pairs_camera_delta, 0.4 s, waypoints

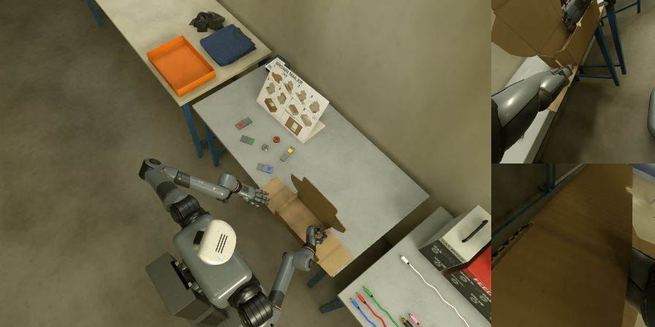R 389 331 1602, 89 -20 41, -39 -81 45, 0, tips 16 34 108, 24 49 109, 6 45 63, -14 43 56. L 15 200 1714, 3 48 87, -100 -6 7, 27, tips 57 -103 74, 33 -143 96, 6 -150 106, -22 -144 97. Base. Camera 2438, -3 -47 -88

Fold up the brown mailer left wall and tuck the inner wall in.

R: position x=+3 y=+2 z=+5 rotation rx=+0.8 ry=+1.5 rz=-0.3 grip=+1 thumb thumb_x=+5 thumb_y=+21 thumb_z=-15 index index_x=-1 index_y=-15 index_z=-11 middle middle_x=+0 middle_y=+0 middle_z=+0 ring ring_x=+0 ring_y=+0 ring_z=+0 | L: position x=-25 y=+59 z=+16 rotation rx=-0.2 ry=-13.2 rz=-24.0 grip=+1 index index_x=+0 index_y=+0 index_z=+0 middle middle_x=+0 middle_y=-4 middle_z=-5 ring ring_x=+0 ring_y=-1 ring_z=+0 | base forward=+0 left=+0 turn_left=+0.0
